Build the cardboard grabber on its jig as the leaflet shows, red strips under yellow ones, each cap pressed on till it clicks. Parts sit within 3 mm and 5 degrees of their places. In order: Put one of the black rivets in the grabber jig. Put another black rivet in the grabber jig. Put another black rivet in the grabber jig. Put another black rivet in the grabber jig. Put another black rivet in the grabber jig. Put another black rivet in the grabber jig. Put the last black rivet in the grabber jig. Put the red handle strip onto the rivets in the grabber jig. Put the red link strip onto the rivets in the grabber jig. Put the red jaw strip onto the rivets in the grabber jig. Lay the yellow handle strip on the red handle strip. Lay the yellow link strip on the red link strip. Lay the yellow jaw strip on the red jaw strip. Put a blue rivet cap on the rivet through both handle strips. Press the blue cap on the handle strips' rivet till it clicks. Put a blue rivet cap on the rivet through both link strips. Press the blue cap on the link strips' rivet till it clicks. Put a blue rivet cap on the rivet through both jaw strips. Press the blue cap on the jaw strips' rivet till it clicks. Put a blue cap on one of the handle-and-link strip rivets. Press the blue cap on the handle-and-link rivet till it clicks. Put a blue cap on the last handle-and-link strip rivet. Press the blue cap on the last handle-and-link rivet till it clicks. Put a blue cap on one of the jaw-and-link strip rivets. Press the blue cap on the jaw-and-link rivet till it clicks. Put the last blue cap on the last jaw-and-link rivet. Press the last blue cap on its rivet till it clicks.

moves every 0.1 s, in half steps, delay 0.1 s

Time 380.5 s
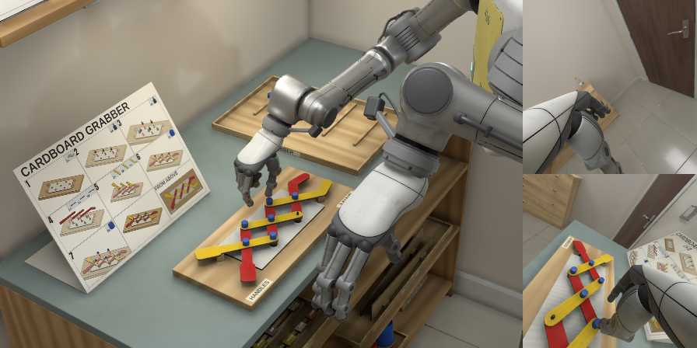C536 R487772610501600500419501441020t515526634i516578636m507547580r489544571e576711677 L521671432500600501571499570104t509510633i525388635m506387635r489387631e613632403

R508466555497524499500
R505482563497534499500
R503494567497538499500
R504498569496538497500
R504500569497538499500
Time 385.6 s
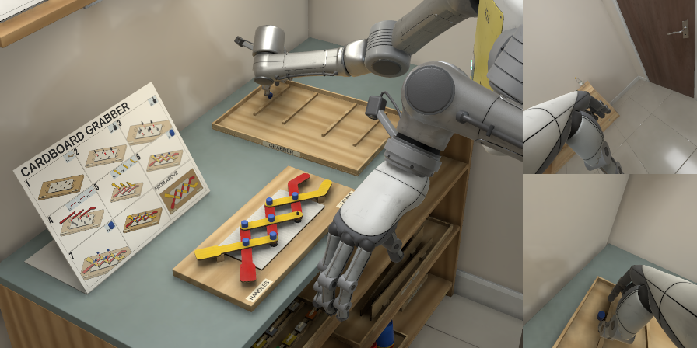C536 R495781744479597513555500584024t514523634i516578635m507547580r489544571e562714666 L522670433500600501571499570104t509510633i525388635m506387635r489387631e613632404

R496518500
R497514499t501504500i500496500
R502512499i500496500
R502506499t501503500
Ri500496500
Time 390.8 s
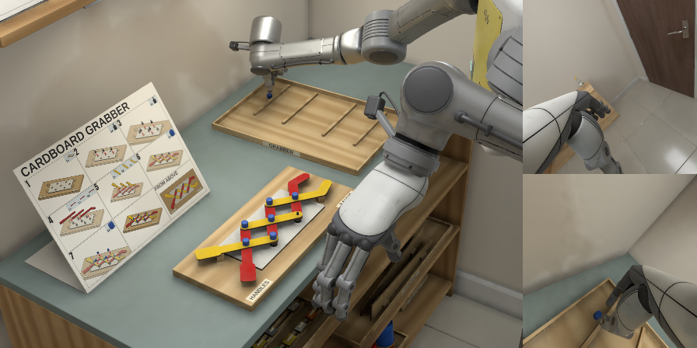C536 R494780745500600500522501598007t516533633i517566635m507547579r489543570e560709670 L522671433500600500571499570104t509510633i525388635m506387635r489387631e613632404

Rt500502500i500498500m500500498r500500499
Rt500502500r500500497
Rt500499501i500503501m500500502r500499501
Rm500500502
R501498497m500500502r500500503
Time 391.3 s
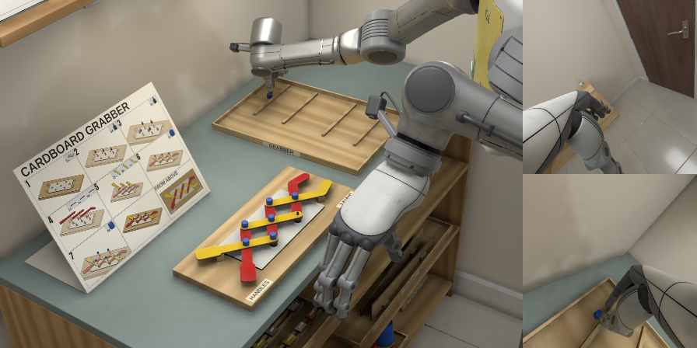C536 R494780745500600500522500597006t516534634i517566635m507547578r489543570e559709670 L522670433500600500571499570104t509510633i525388635m506387635r489387631e613632404

Rt500499500m500500501
hold
hold
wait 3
R495508498502500499500
R489516497
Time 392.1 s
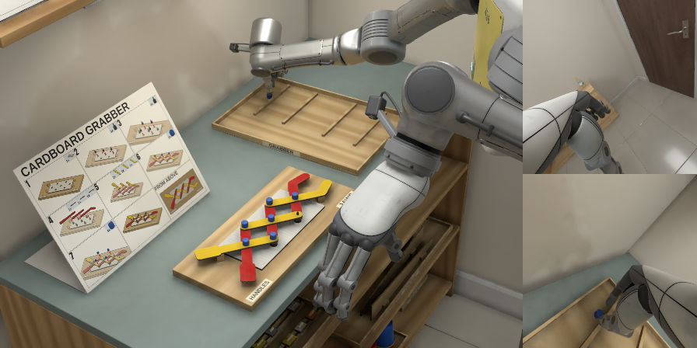C536 R494781745500600500522500597009t516533634i517569636m507547580r489544572e559709670 L522670433500600500571499570104t509510633i525388635m506387635r489387631e613632404

R491520496
R499516498
R502512499
R503506501
hold
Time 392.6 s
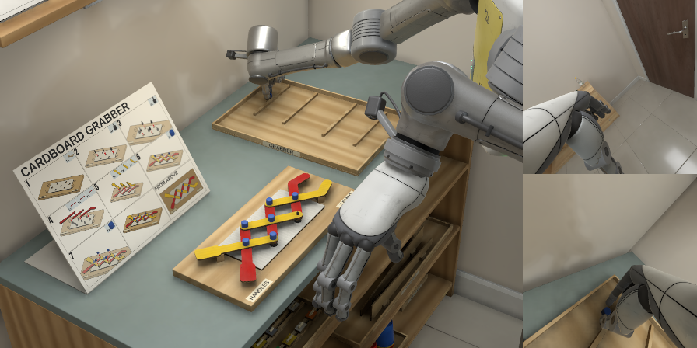C536 R492785744500600500522500597008t516533634i517569636m507547580r489544572e554707668 L522670433500600501571499570104t509510633i525388635m506387635r489387631e613632404

R503500498
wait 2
Rt500500501i500496499
Rt500503501i500493500
Rt500504501
Rt501505500i501495500
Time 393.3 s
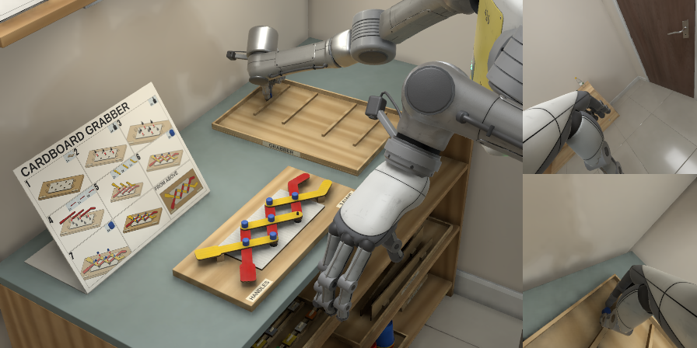C536 R492785744500600500522500597004t516535635i517564636m507547580r489544572e553707667 L522670433500600501571499570104t509510633i525388635m506387635r489387631e614632404

Rt501504499i501496499
Rt501508497i502492497m500500498r500500498
Rt501507497i501493497m500500496r500500497
Rt500505498i500495498r500500497
Rm500500496r500500497
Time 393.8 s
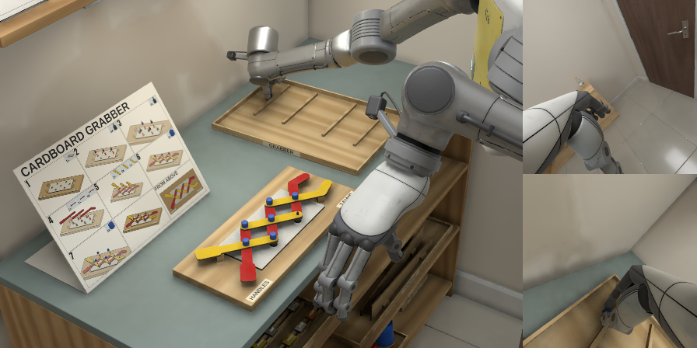C536 R492785744500600500522500597002t516537634i518563636m507547577r489544569e554707667 L522670433500600501571499570104t509510633i525388635m506387635r489387631e613632404

Ri500496499r500500497
Rm500501498r500501497
R502494499
R502478499
R502458499500496500500
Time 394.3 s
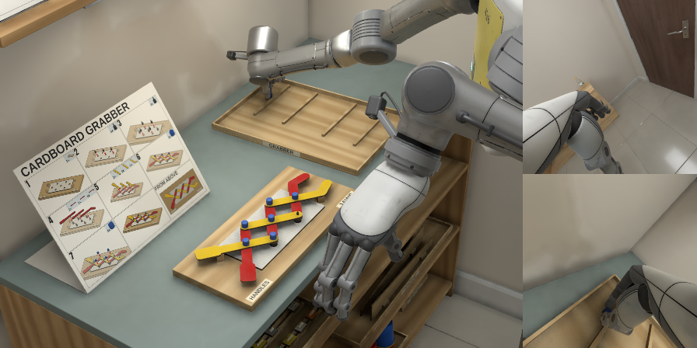C536 R492785744500600500522500597003t516537634i517563636m507548574r489545565e554708667 L522670433500600500571499570104t509510633i525388635m506387635r489387631e613632404

R505434493500486500500
R505418481500476500500
R510420451500468500500e589526524
R511438421498464501500e589530512
R514464401498464501500e583534497
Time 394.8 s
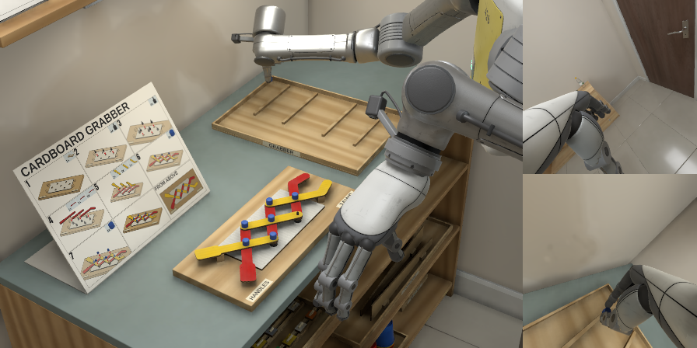C536 R493769740500600501508499600003t516537634i517563636m507548574r489545565e570712673 L522670433500600500571499570104t509510633i525388635m506387635r489387631e614632404

R513484392499464498500e571532488
R513498388499462498500
R512502386497462499500
R515504387497462499500
R515502387497464499500e551518485
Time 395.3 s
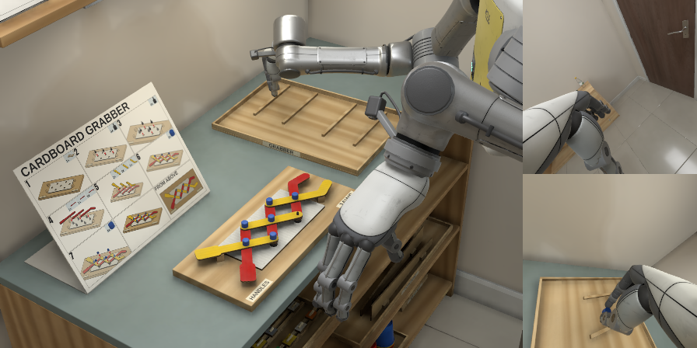C536 R496764710500600501472499596003t516537634i517563636m507548574r489545565e589721670 L522671432500600501571499570104t509510633i525388635m506387635r489387631e613632403

R515502387497464499500e546514488
R515502387497462499500e541512487
R515502387497462499500e535512485
R513502388497462499500e531510485
R513502388499464498500e525508488
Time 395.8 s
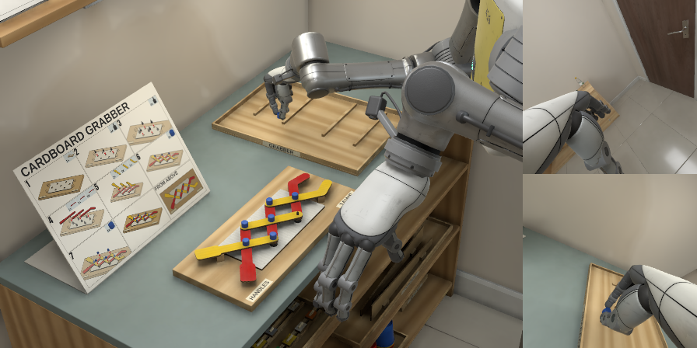C536 R499764681500600501443499582003t516537634i517563636m507548574r489545565e601725666 L522671432500600501571499570104t509510633i525388635m506387635r489387631e613632403

R513500388500462500500
R515502387498462501500
R515502387497462499500
R513502388497464499500e505508488
R513502388497464499500e501506490
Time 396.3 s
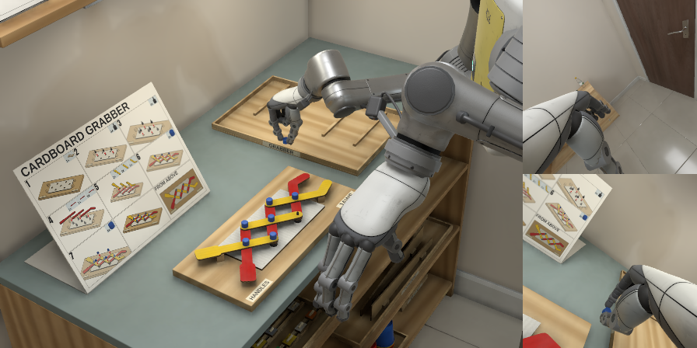C536 R502764653500600502420499559003t516537634i517563636m507548574r489545565e607727662 L522671432500600501571499570104t509510633i525388635m506387635r489387631e613632403

R513502388497462499500t500504499i501494498m500500499
R514500389497462499500
R513502388497462499500
R514502389499462498500e484510484
R514502394500464500500e481508486
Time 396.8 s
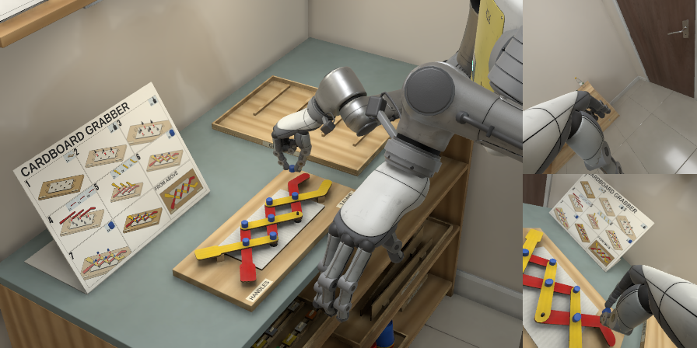C536 R505765627500600501406500534003t516536634i517562635m507548574r489545565e606729658 L522671432500600501571499570104t509510633i525388635m506387635r489387631e613632403

R512506402498468501500e480508484
R510518419497472499500
R508526436497476499500
R505530460497486499500
R504528479
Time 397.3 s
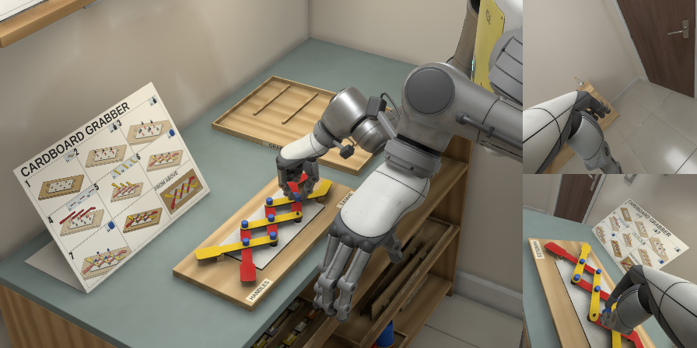C536 R507769602500600501400500506003t516536634i517562635m507548573r489545565e602732654 L522671432500600501571499570104t509510633i525388635m506387635r489387631e613632403

R503520494t500505499i500496499
hold
hold
hold
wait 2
R502498503
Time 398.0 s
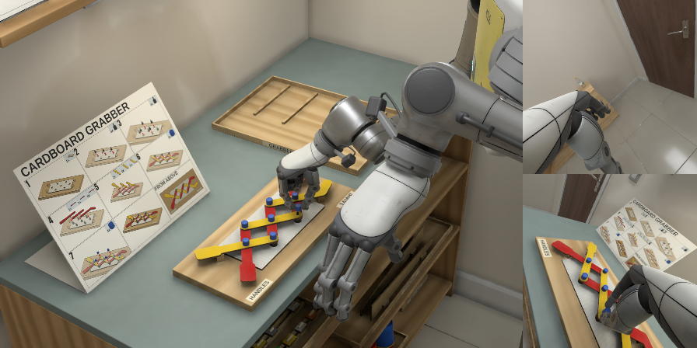C536 R507772600500600500400500505003t516536634i517563636m507548573r489545565e602732652 L522671432500600501571499570104t509510633i525388635m506387635r489387631e613632403

R503500505
hold
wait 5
R502502503497500504500
R500506504495500507500
R502508503
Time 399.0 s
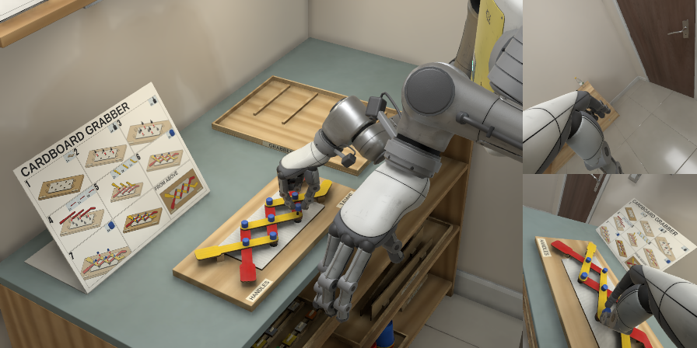C536 R507772601499600500400499505003t516536634i517563636m507548573r489545565e603732652 L522671432500600501571499570104t509510633i525388635m506387635r489387631e613632403

R502508503
R501508502
R501508502
hold
hold
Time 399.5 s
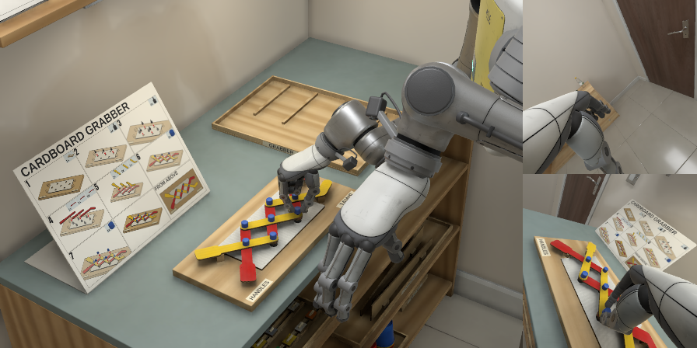C536 R507775601497600498400497505003t516536634i517563636m507548573r489545565e605732653 L522671432500600501571499570104t509510633i525388635m506387635r489387631e613632403

hold
Rt500502499i500498499
R503496501t500500501i500499500
Rt500499500i500501500
R501498502i500501500
Rt500499499i500502500
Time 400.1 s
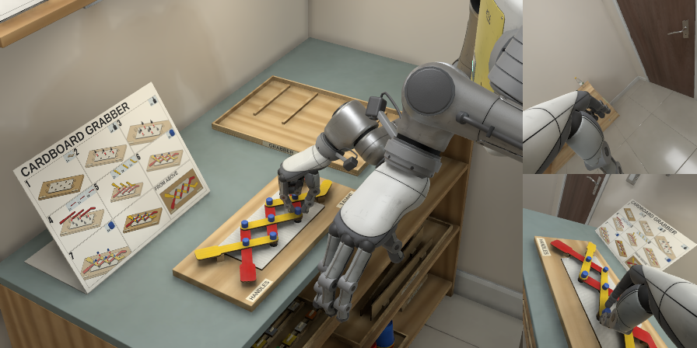C536 R507775601497600498400497505004t516535635i517563636m507548573r489545565e605732652 L522671432500600501571499570104t509510633i525388635m506387635r489387631e613632403

hold
R503494501503500498500t499495500i499505500
R501490502504500495500i499506500m500500502r500499503
R493486504t499497500r500499504
R485488506m500500502r500499505
